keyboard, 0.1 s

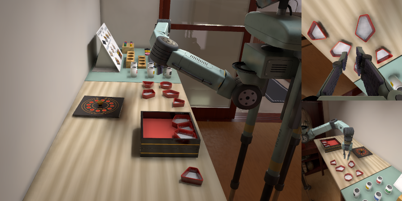R 84 479 1392, 3 100 -3, -80 4 60, 21. Base. Camera 621, 2 43 90, 100 -4 0

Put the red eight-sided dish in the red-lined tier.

> d7 f7 w23 i1 e1
